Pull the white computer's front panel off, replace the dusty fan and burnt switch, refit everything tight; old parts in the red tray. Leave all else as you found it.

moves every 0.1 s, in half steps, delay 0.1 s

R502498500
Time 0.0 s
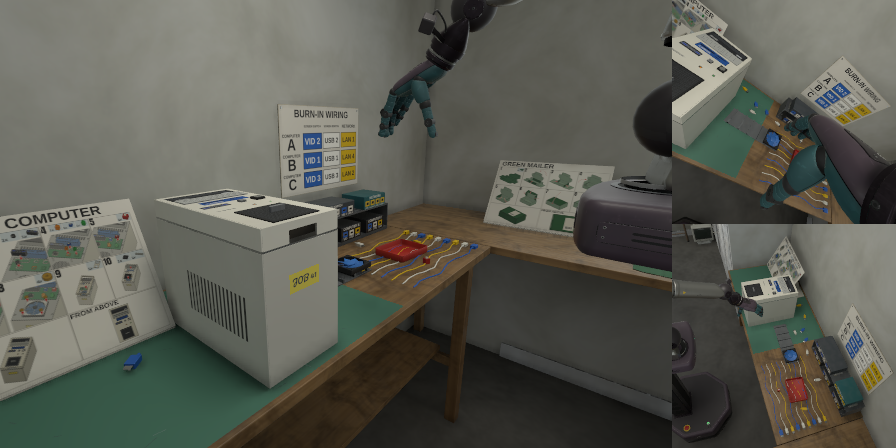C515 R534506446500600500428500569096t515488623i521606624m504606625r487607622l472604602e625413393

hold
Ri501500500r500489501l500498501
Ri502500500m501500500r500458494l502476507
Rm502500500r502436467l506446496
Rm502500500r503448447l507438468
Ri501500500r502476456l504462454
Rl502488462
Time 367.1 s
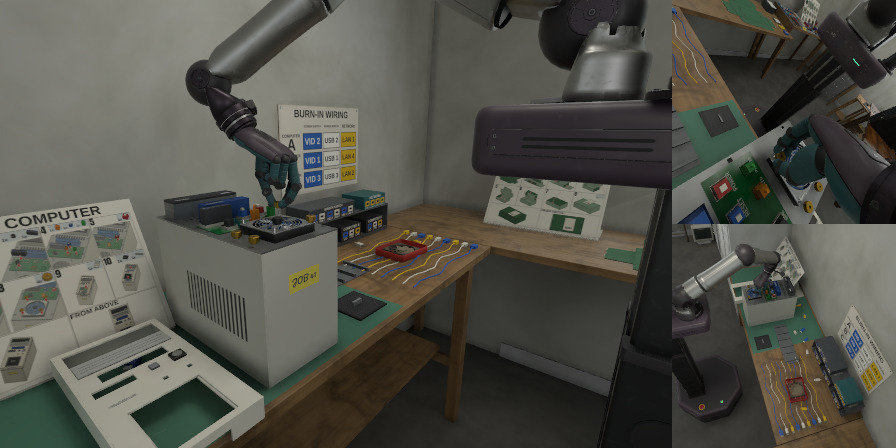C515 R470537422500600500598500479007t516535624i524556626m506558625r490542556l478542551e513433426

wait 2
R504502501
R506506503
hold
R504506503
R504504501
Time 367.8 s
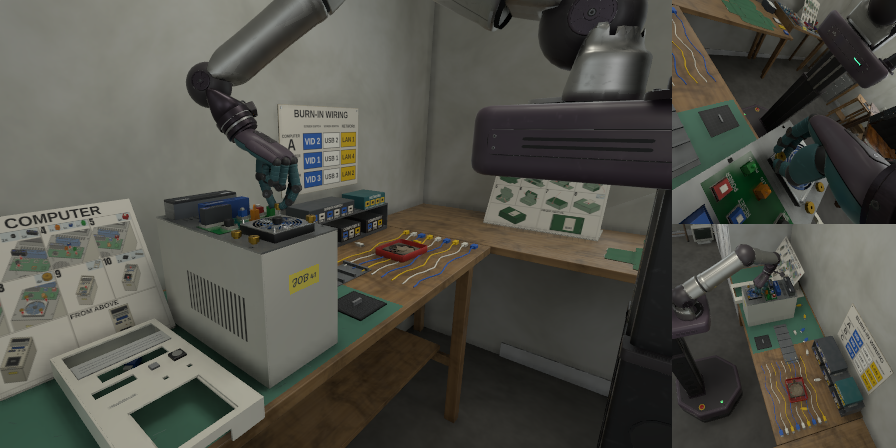C515 R471538423500600500598500479007t516535624i524556626m506558625r490542556l478542551e513434427

R502506500
R502508500t501513496i498491497m500495498r499501500
R502508500
R502508500
hold
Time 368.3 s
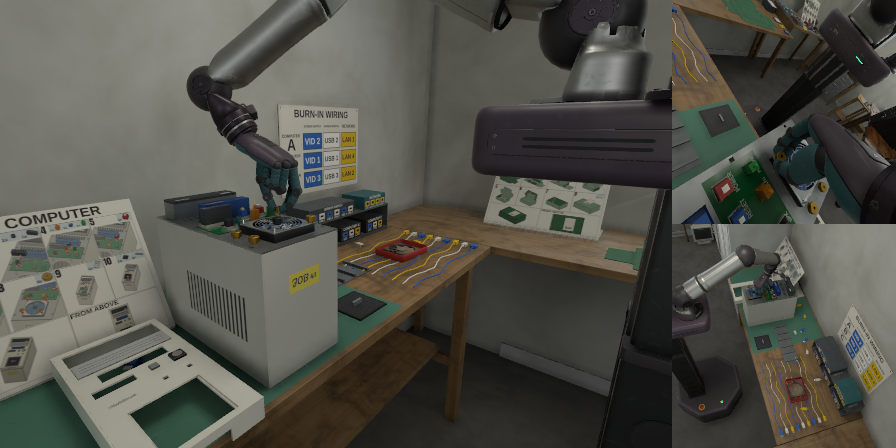C515 R471540423500600500598500479007t515535624i525556626m506559625r490543556l478542551e513435427

hold
hold
R502500498500528500500
R504500499500560500500t502513496i497490496
R504500501500598502500e526498539
R504500501500624502500
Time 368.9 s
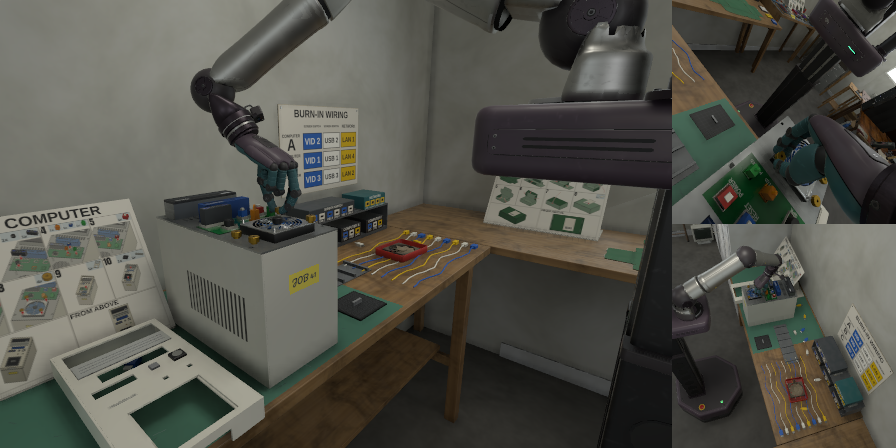C515 R471540423500600500590500455007t515535624i524555626m506558625r490543556l478542551e514435430

R504500499500642502500
R504500499498650502500
R502500498498654502500
R502500498498656502500e581444538
R502500498498656502500t504514495
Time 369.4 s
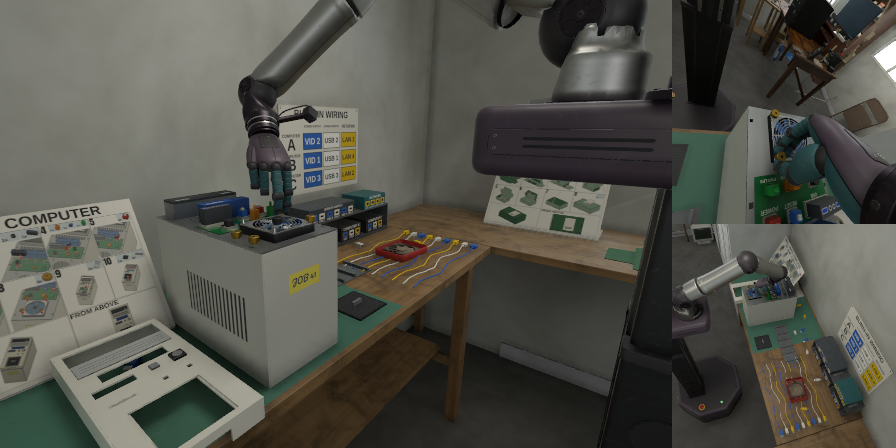C515 R471540423500600501512501401007t515534624i524555626m506558625r490543556l478542551e527428439

R502500498498656502500
R502500498498652502500
R502500498500646502500
R504500501500640500500
R504500499500634500500t502516495i498493497m500498499
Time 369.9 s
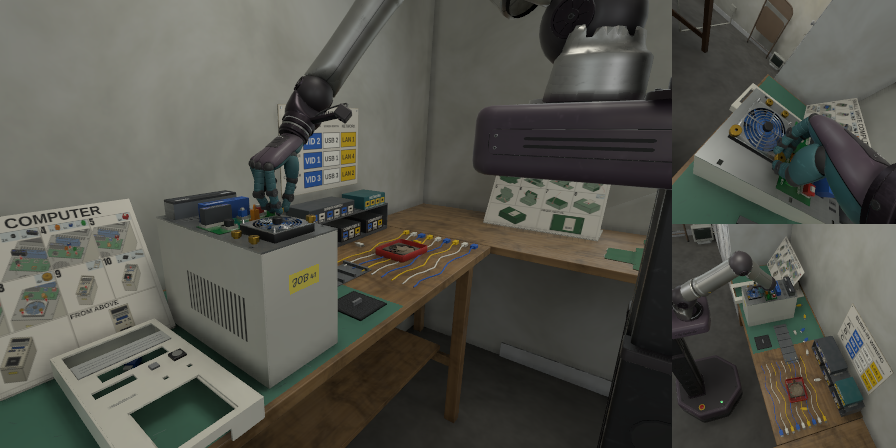C515 R471540422499600500422500438008t516533624i524554625m506556624r490543556l478542551e542417443

R504502499500628500500
R506500499500624500500e564574588
R504500499500628500500
R504498499500634500500e489584551
R502498500502642502500
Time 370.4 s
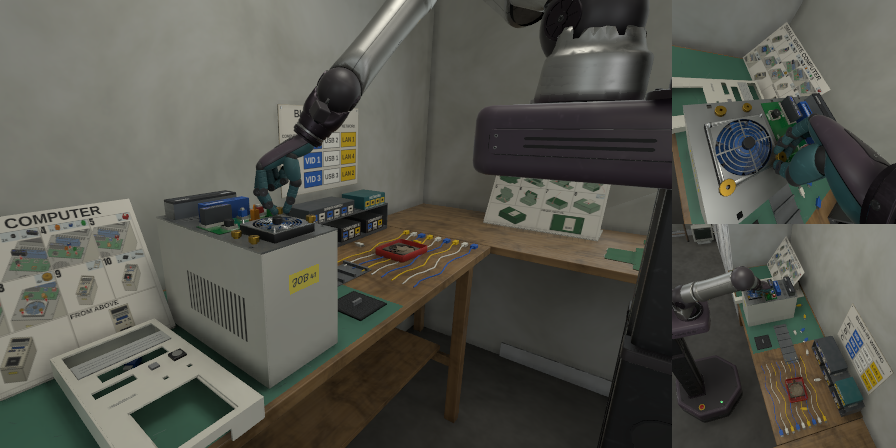C515 R471540422501600499402501521008t515535624i524555625m506558625r490543556l478542551e551428456

R500498500502646502500i498492497m500495498e405556484
R500498500504650501500
R500498500502652500500e384552453
R500498500502654500500
R502498500502654500500
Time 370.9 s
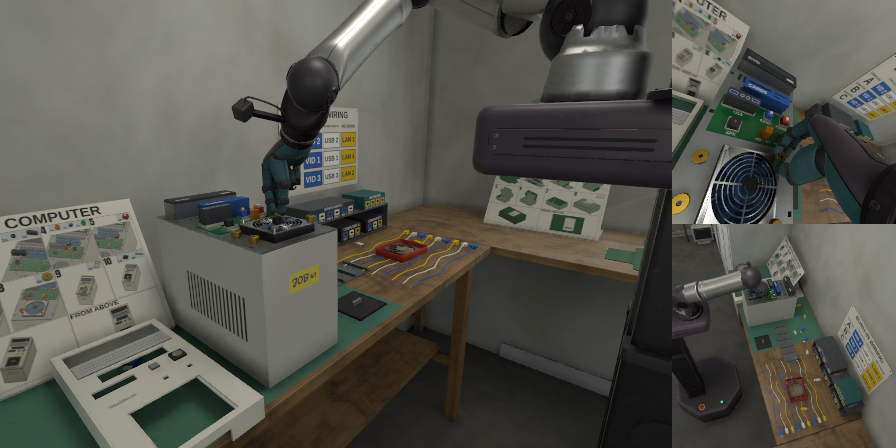C515 R470540422499600499466501594008t515534624i524555625m507558624r490543556l478542551e533438451

R502498500502654498500e416564459
R502498498502654498500
R502500500500654498500e443552468
R502498500500654498500e456536470
R502498500500654500500
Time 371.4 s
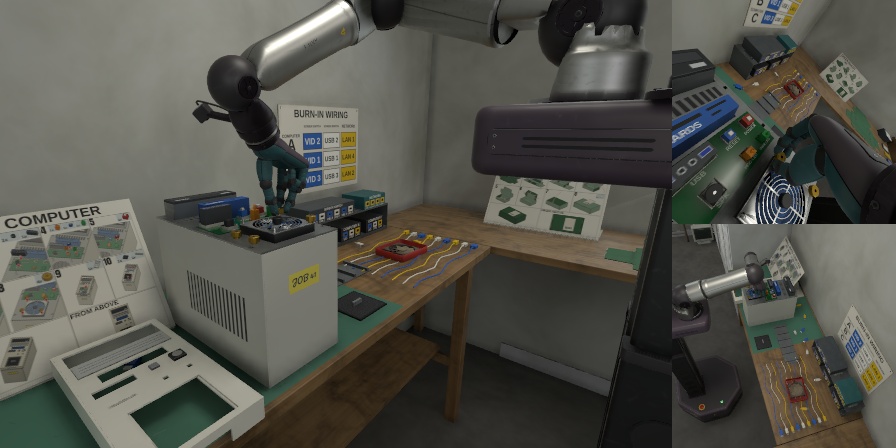C515 R470540423499600500564501577008t515534624i524555625m507558624r490543556l478542551e519448444

R502498500500654500500
R502498500500654500500
R502498500500652500500
R504500501500652500500
R504500501500650502500e558536563
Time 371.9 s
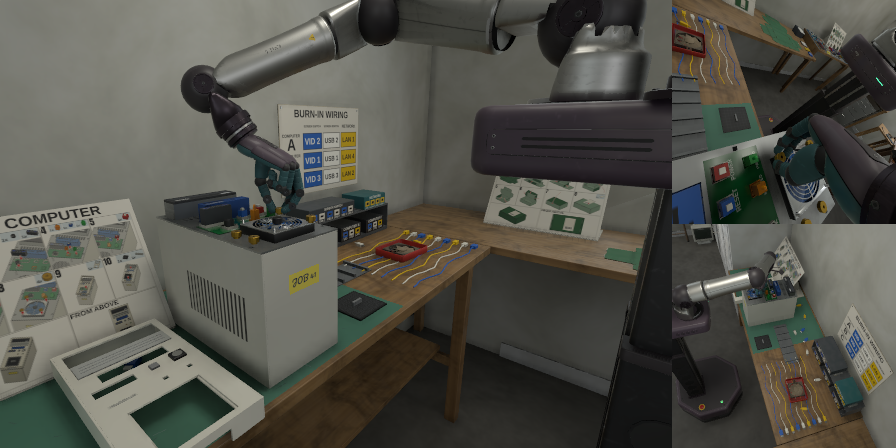C515 R471540423500600501599500484008t515534624i524555625m507558624r490543556l478542551e520454447

R504500501498636502500
R502498500498616502500
R502498500498578500500
hold
R502498500500518502500
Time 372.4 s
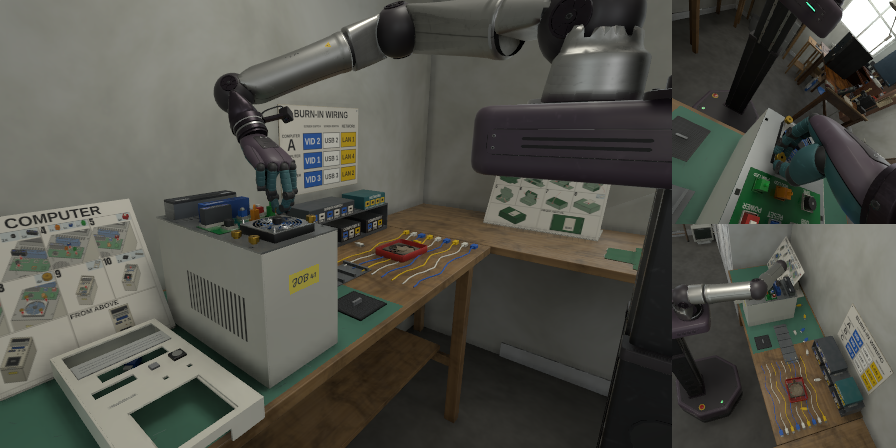C515 R471540423501600500564500423008t515534624i524555625m507558624r490543556l478542551e531457456

hold
hold
hold
R504498501500500500500
hold
hold
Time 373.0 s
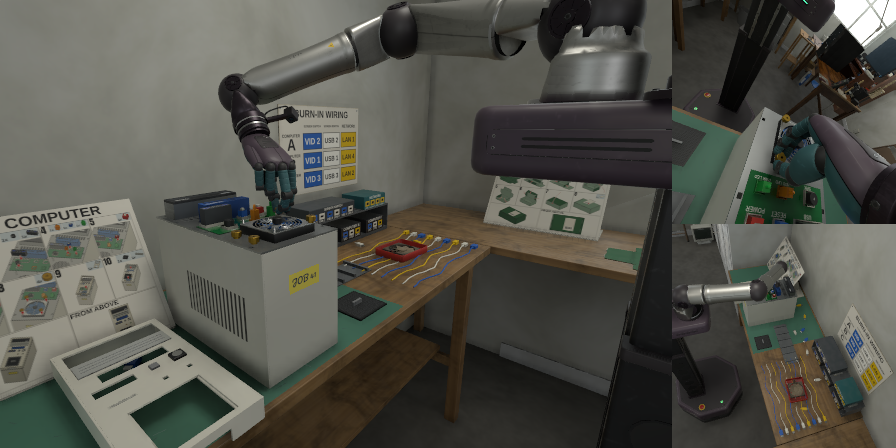C515 R471540423501600500562499421008t515534624i524554625m507558625r490543556l478542551e532457457

hold
R502498500t504514496i499494498m499497499
R500500498500496502500t502506498i499498499m500499499
R500498498500470502500t500499500i500501500m500501500
R498496498500438502500t500497500i500503500m501503500
R498494498502400502500t500496500i500505500m500505500
R498494500502372502500t500495499i500510500m500507500r500498503l500500502
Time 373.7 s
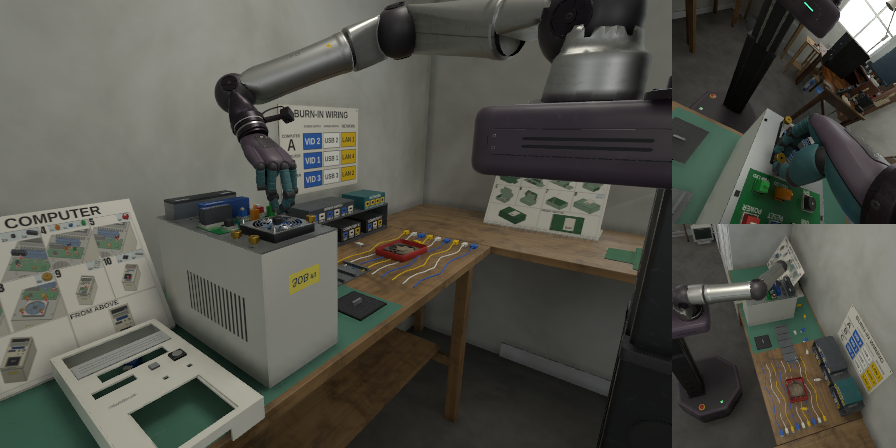C515 R471540423501600500575499434013t515530625i524556625m507560625r490543556l478542551e527458453

R498492500502354502500i500508500m500504500r501497504l500499503
R498492500500346500500t500499500m500502501r500498506l501498506e450452437
R500492500500344500500t500501500r500500504l501498505e461440443
R500494500502342498500r500500503l500500503
R502496500502342498500r500500502l500500502
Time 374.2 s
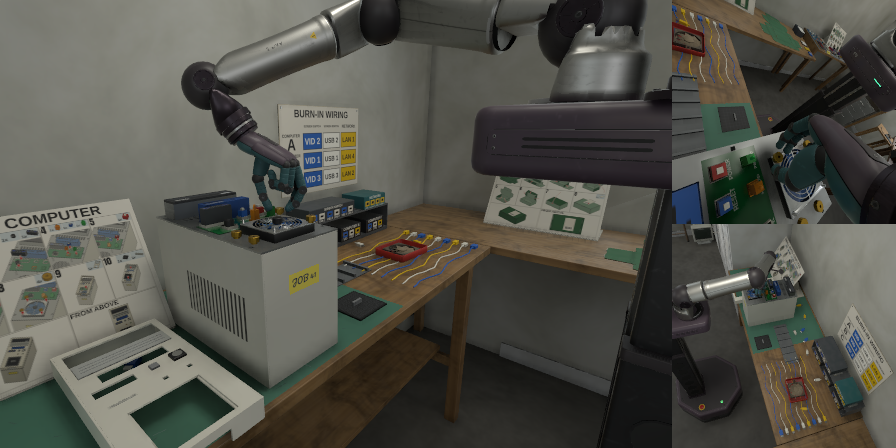C515 R471539422499600499597501525023t515527624i524565625m507565625r490541562l479539557e518449443

R502496500502342498500r500500502l500500502
R502496500502342500500r500500502
R502498500500344500500r500500502e548440516
R504498499500344500500
R504498499500344500500
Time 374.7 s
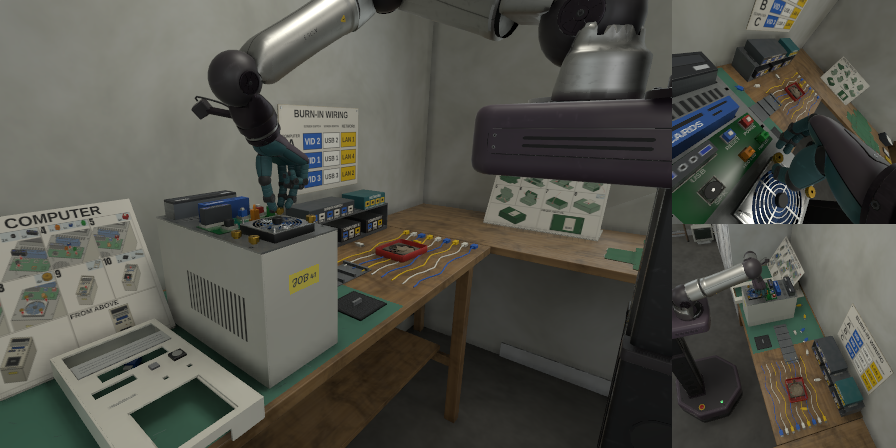C515 R470539423500600500525500597022t515528624i524565625m507565625r490540565l478539559e524437443

R504498499502344500500e590448544
R505498497502342500500
R505498497500342500500
R505498497500344500500e616464547
R506498499500350500500
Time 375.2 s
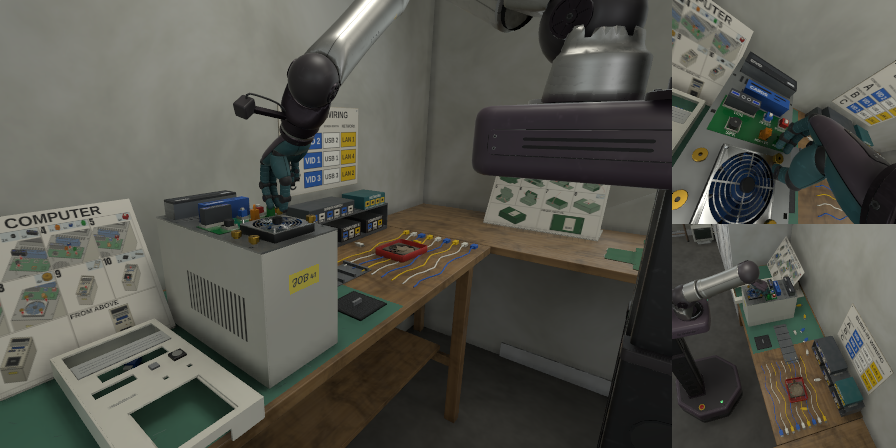C515 R470539423501600500427500569022t515528624i524565625m507565625r490540566l478540559e543427451

R506498499498358502500
R506498501498372502500
R504496501498384502500
R500496502497388504500
R498494502497384504500
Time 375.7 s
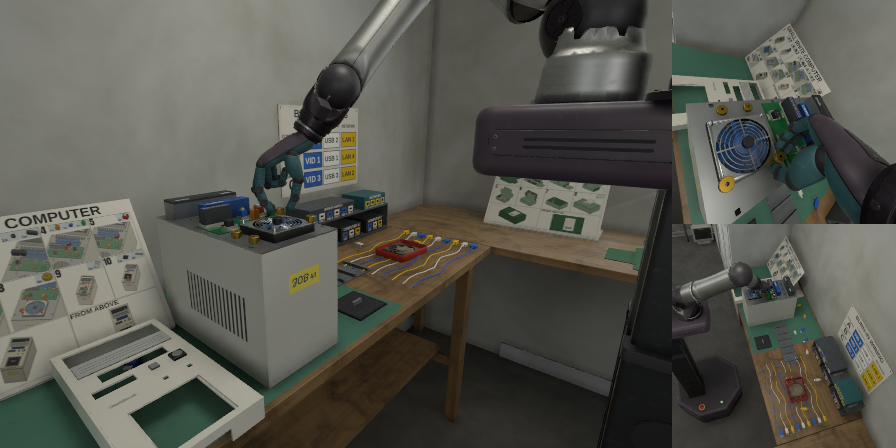C515 R471539422501600501401501485022t515528624i524565625m507565625r490540566l478540559e549417447

R499494504498376502500
R503494505498368500500
R505496505500360498500e426536481
R506498503501354496500
R504500503501348496500
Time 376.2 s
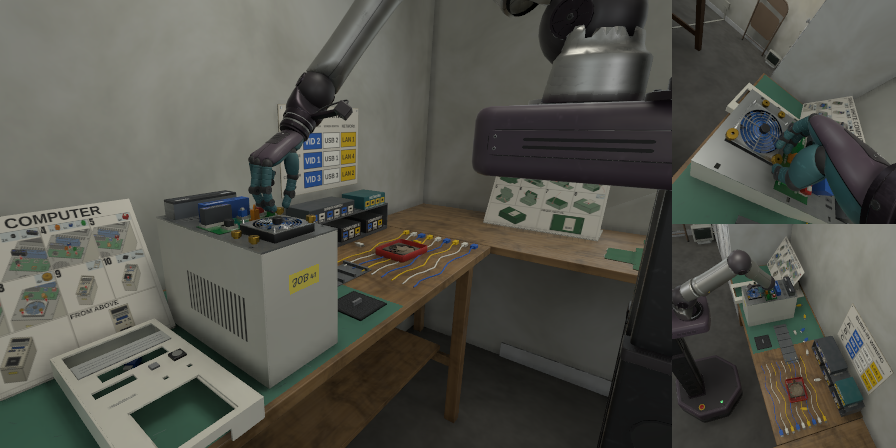C515 R470538422498600500448499414022t515528624i524565625m507565625r490540566l478540559e536420440

R502500502501346496500
R502502502500344498500
R500502502500344498500
R500504500502346498500e416554445
R498504500502348498500
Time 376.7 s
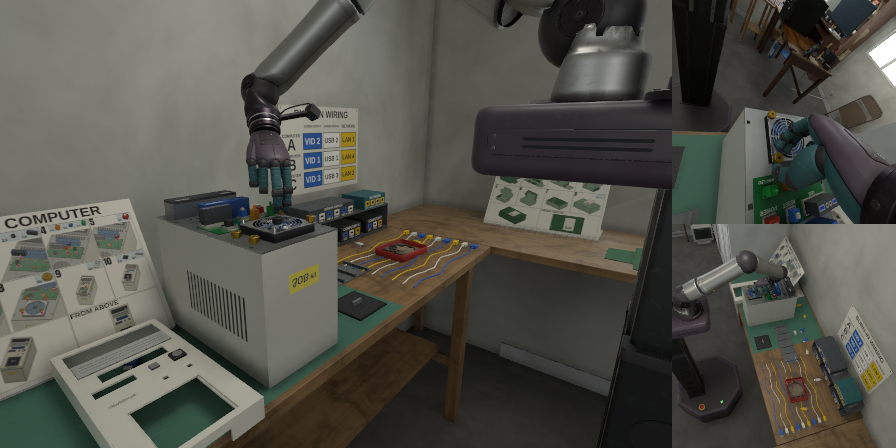C515 R471539423499600500549500413022t515528624i524565625m507565625r490540566l478540559e521432436

R498504498502362498500
R498504498500384498500
R498502498500422498500
hold
hold
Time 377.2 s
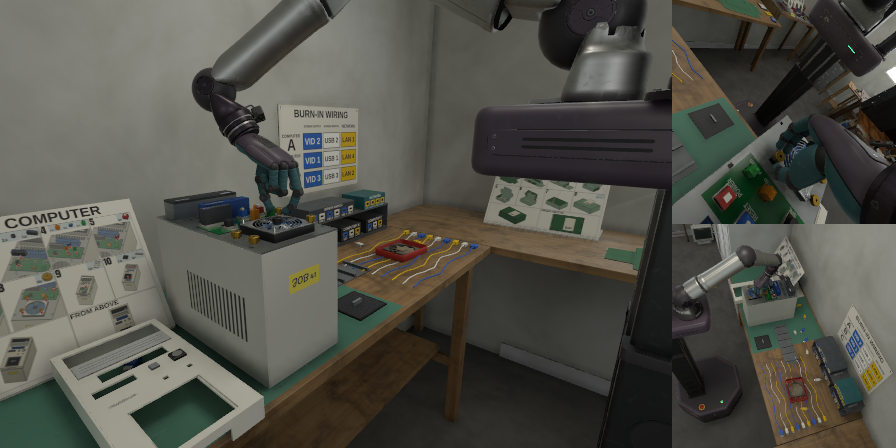C515 R470540423500600500597500475022t515528624i524565625m507565625r490540566l478540559e513435426

hold
hold
hold
Rt500504500i500496500m500495500
hold
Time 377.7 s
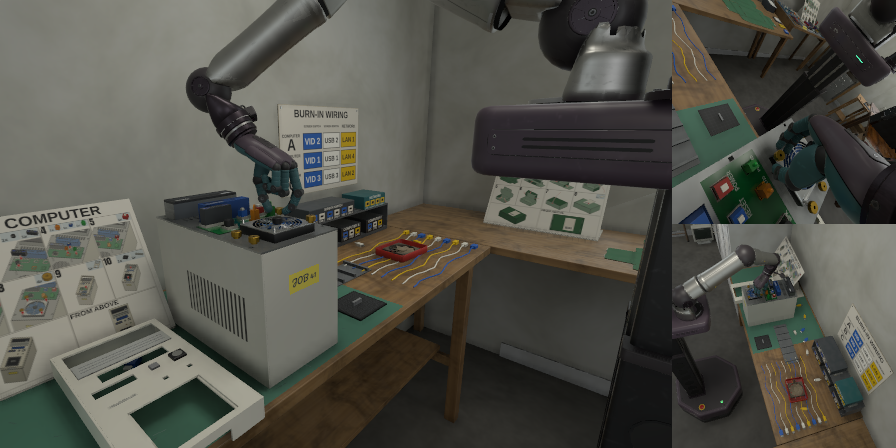C515 R470540422500600500598500478021t515529624i524565625m507564626r490540566l478540559e512435426

Ri500496500m500494500
R504498501500498500500t500503500i500495500m500494500
Rt500503500i500501500m500494500
R504498501500504500500t500503501i500501500m500499500
R502500502500530500500t500504500
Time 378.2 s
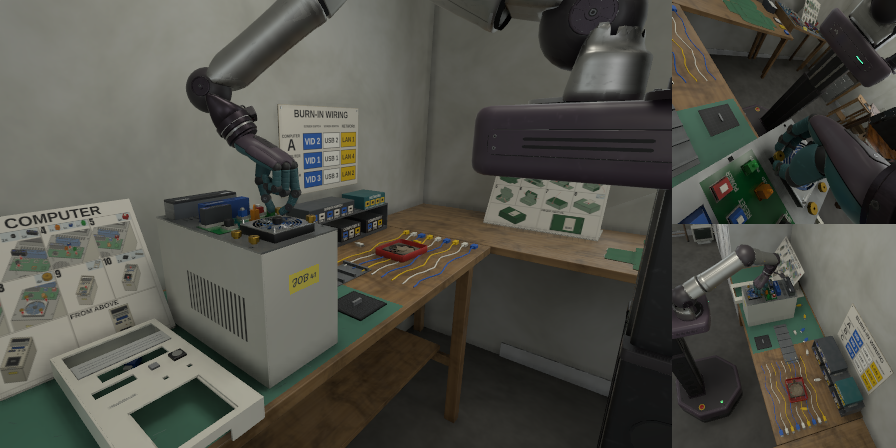C515 R470540422500600500598500479012t515533624i524562625m507558626r490540566l478540559e512435426

R502500502500562502500t500502499i499497499m499496498
R504500503500598502500t501507498i499494499m499492497r500500498l501500499
R504498501500626502500t502511496i499492498m499489496r500500497l501500497
R504498503500642500500t503512496i499493498m500492497e557474557
R506498503498652500500t503513496i499492498r500500497
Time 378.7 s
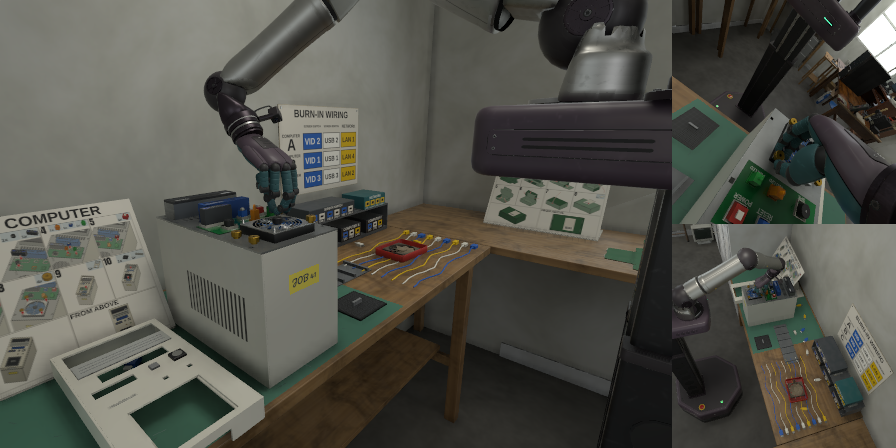C515 R470540422499600501567501426006t514535624i524559625m506553625r490540563l479540557e518434434

R506498503498656500500r500500497l500500498
R506498501498656500500l500500498
R506498501498656502500t503514495r500500497l500501498e585436525
R506498499498656502500
R508498499498652502500m500497499r500501497l500501498
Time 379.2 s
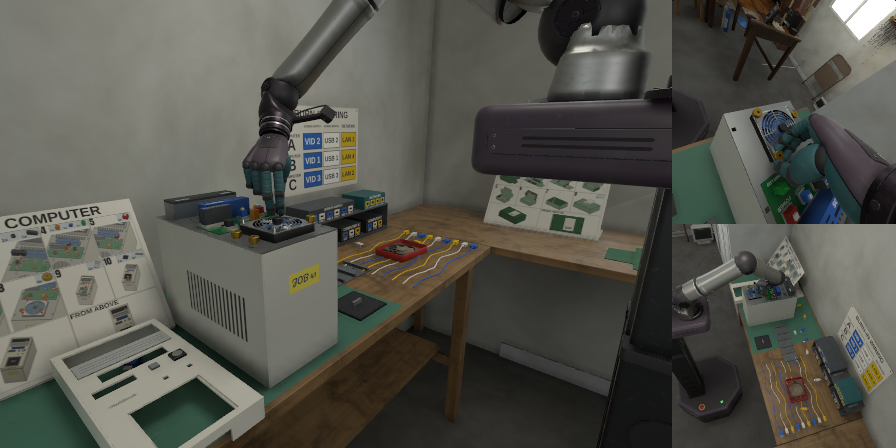C515 R470540423500600500470500405006t514535624i524558625m506553625r490540559l479540554e533423441

R506498499498648500500
R507498497500640500500
R507498497500634500500t505514496r500501498l500501498
R509500495500626500500
R509500495500622500500
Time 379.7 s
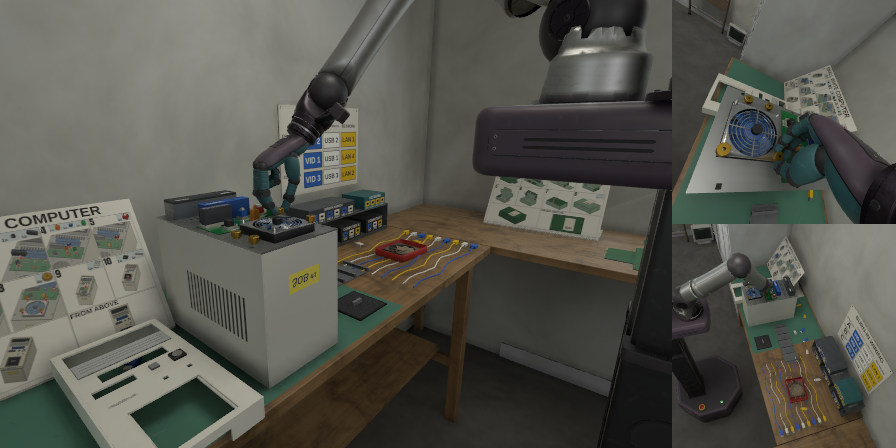C515 R470540423499600500405500469007t513534624i524557625m506552625r490542556l478542551e547418447

R507498493500624500500r499502499e539586582
R505496493500630500500e493582554
R503496492500638502500e446568519
R501498492500646502500t505515495e407556486
R501498492502652502500e386552466
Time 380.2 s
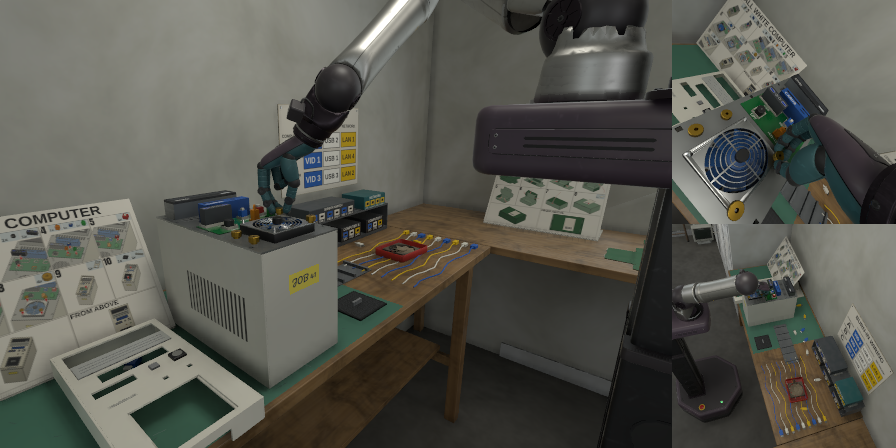C515 R471540423500600499416501554006t514535624i524558625m507553625r490543556l478542551e547432456

R499496494502654500500
R499496494502654500500
R497496493502654498500
R497496495502656498500e411562454
R497496495502656498500
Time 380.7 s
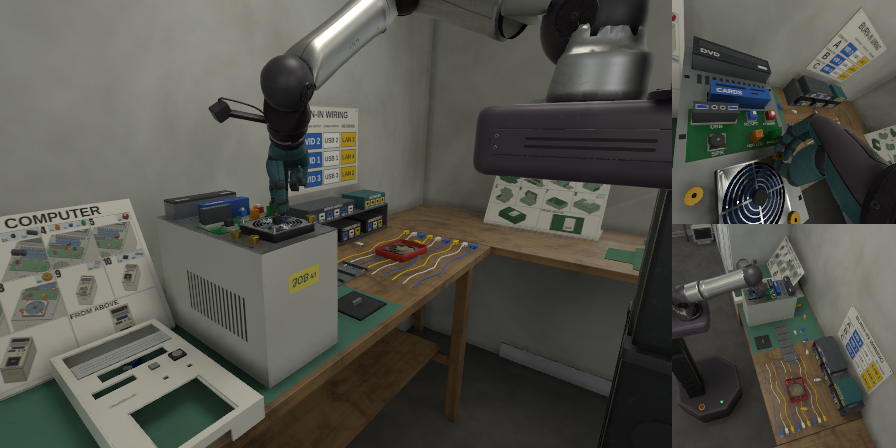C515 R471540423499600499505501600007t513534624i524558625m506553625r490543556l478542551e526442447

R496498497502656498500e441558467
R498498500502656500500e455540470
R498498500500656500500
R498496502500656500500t507515495i498493497m500497499
R498496502500656500500
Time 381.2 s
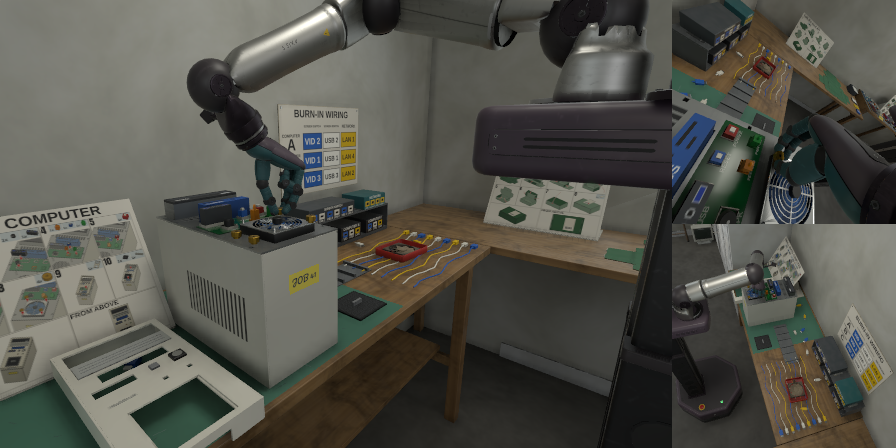C515 R471540422499600500589501545006t514535624i524559625m507554625r490543556l478542551e518451443

R499498504500656500500
R501498504500654500500
R503498505500652500500e556530561
R503496505500638500500
R505496505498618500500
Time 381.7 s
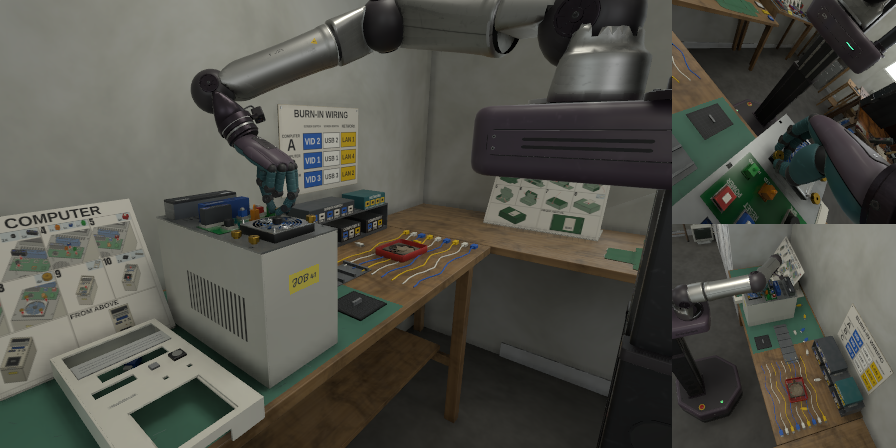C515 R470540422499600501585501448006t515535624i524560625m507553625r490543556l478542551e525457452

R506496503498580500500
hold
hold
hold
R508498501
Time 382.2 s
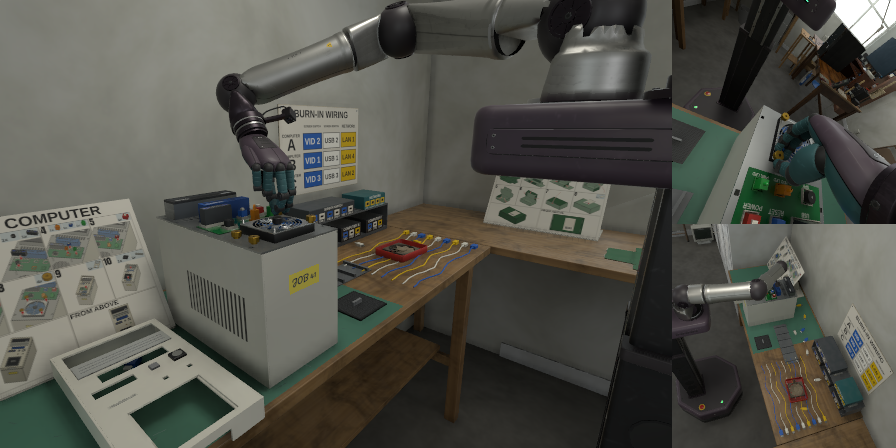C515 R470540422500600500562500422007t515535624i524560625m507553626r490543556l478542551e531457456

Rt504514495i498491497
R504498501
hold
hold
hold
R504498501
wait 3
Rt503513496m500499500
R506498501t502506498i499496499
R508498501500496500500t500499500i500501500m500501500
R508496501500470500500t500498500i500502500m500502500
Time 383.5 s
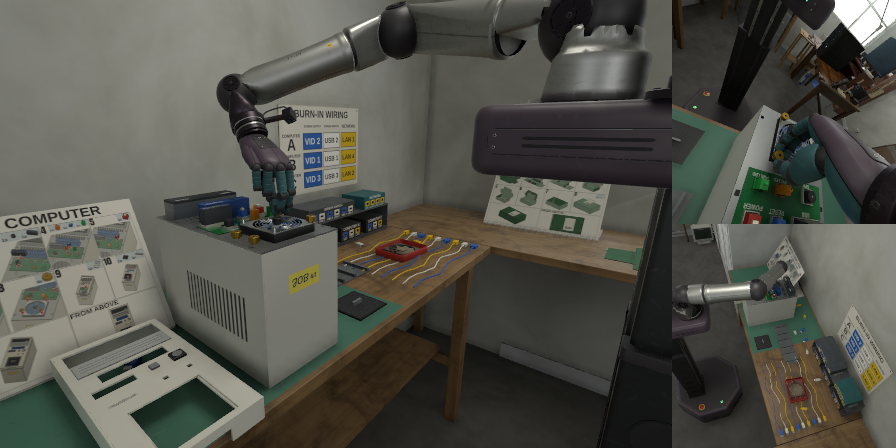C515 R470540422500600500562500422008t515534624i523560626m507554626r490543556l478542551e531457456

R508496501500438500500t500496500i500504500m500505500
R506494501502400500500t500494500i500507500m500513500r500498502l500499502
R504492501502374500500t501493500i500503500m500514499r500499504l500499503
R502490500500358500500t500497500m500510499r500498507l501498506
R500490498500348498500t500500501m500502500l501499504e448454436
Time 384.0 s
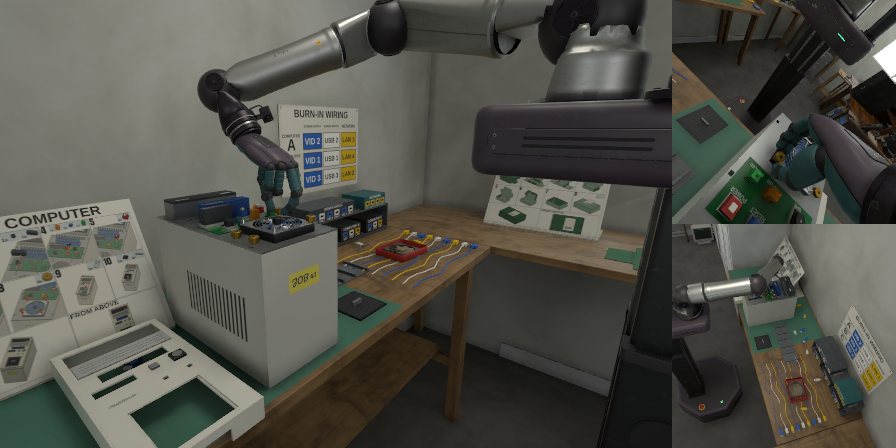C515 R470540423499600500596501473025t515527624i523565625m506568625r490542560l478540554e522456449

R502492498502346498500t500502500m500498500r500499503l500500503e462438441
R502492498502344498500r500500502l500500502e478436453
R504494499502344498500m500498500r500500502
R502496498502344498500
R502496498502344498500r500500502l501500501
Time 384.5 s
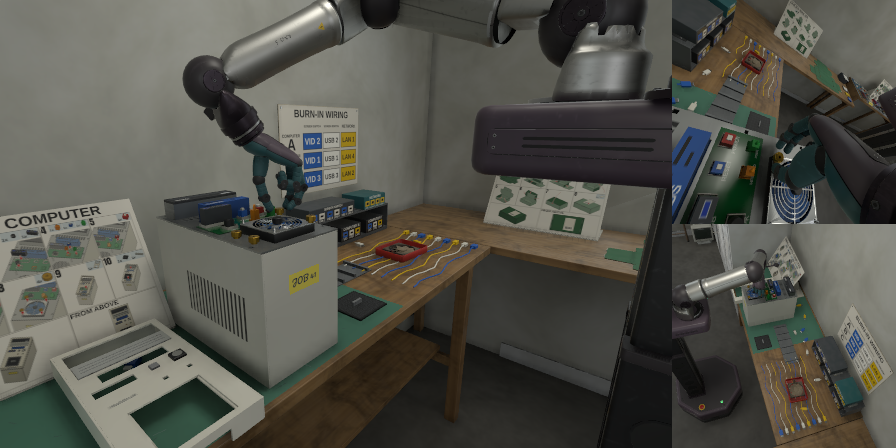C515 R470539423499600500572501570022t515529624i523565625m506565625r490541564l478540558e519444441

R502498498502344498500
R504498499500344498500
R506498499500344500500l500499501e573444535
R507498497500344500500
R507498497500344500500e603454550
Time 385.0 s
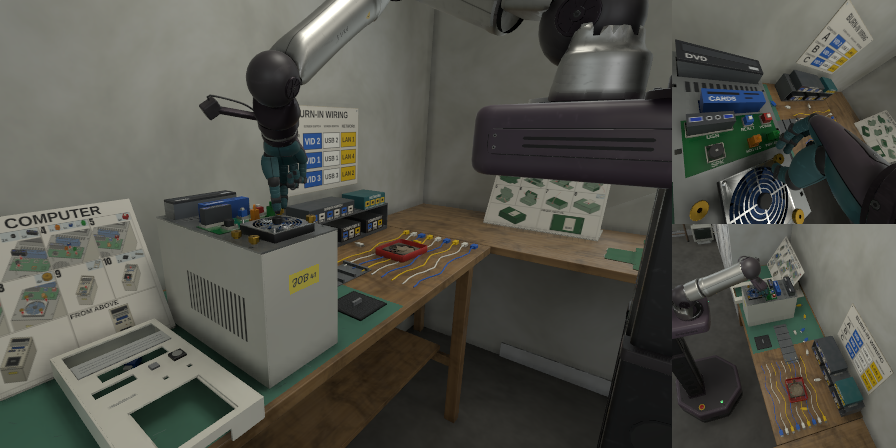C515 R470539423500600500474500597022t515529624i523565625m506565625r490541566l478539559e530432445

R507498497500344500500
R507498497500346500500
R507498497500350500500e605464537
R506498499500356502500
R506498501498368502500
